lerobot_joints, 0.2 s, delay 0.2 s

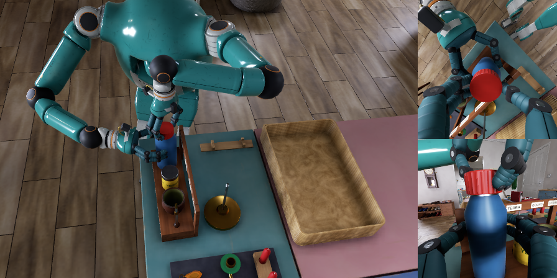R joints 70 42 -46 102 131 -34 17, 462 109 150, -8 100 -1, 100 8 1, 61, tips 0 -40 145, 12 37 146, -12 37 146. L joints 121 62 -62 109 -73 102 -136, 458 117 225, 0 0 -100, -84 54 0, 43, tips 0 29 145, 12 -32 147, -12 -30 146. Torso joints 353. Base. Camera 1151 300 1069, -63 -4 -78, -15 99 6
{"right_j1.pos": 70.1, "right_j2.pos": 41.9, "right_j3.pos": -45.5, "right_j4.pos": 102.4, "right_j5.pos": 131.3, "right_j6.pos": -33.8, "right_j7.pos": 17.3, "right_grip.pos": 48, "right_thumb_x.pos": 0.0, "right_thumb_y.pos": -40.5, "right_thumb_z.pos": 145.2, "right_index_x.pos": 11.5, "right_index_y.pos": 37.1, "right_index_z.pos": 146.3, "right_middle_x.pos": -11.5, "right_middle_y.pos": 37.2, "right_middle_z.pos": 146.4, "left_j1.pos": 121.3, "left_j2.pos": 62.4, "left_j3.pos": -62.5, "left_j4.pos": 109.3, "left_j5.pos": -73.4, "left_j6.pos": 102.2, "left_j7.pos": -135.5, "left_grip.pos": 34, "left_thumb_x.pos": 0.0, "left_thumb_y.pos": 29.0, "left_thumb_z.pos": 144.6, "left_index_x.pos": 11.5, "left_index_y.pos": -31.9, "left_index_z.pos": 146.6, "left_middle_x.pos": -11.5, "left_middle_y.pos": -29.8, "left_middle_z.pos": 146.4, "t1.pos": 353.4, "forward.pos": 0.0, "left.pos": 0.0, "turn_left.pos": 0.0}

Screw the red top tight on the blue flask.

{"right_j1.pos": 69.9, "right_j2.pos": 42.1, "right_j3.pos": -45.4, "right_j4.pos": 102.4, "right_j5.pos": 131.6, "right_j6.pos": -34.0, "right_j7.pos": 17.7, "right_grip.pos": 51, "right_thumb_x.pos": 0.0, "right_thumb_y.pos": -43.4, "right_thumb_z.pos": 145.6, "right_index_x.pos": 11.5, "right_index_y.pos": 39.3, "right_index_z.pos": 146.5, "right_middle_x.pos": -11.5, "right_middle_y.pos": 39.4, "right_middle_z.pos": 146.5, "left_j1.pos": 121.5, "left_j2.pos": 62.4, "left_j3.pos": -62.5, "left_j4.pos": 109.2, "left_j5.pos": -73.3, "left_j6.pos": 102.3, "left_j7.pos": -135.1, "left_grip.pos": 37, "left_thumb_x.pos": 0.0, "left_thumb_y.pos": 31.5, "left_thumb_z.pos": 144.7, "left_index_x.pos": 11.5, "left_index_y.pos": -34.2, "left_index_z.pos": 146.6, "left_middle_x.pos": -11.5, "left_middle_y.pos": -32.3, "left_middle_z.pos": 146.4, "t1.pos": 353.4, "forward.pos": 0.0, "left.pos": 0.0, "turn_left.pos": 0.0}
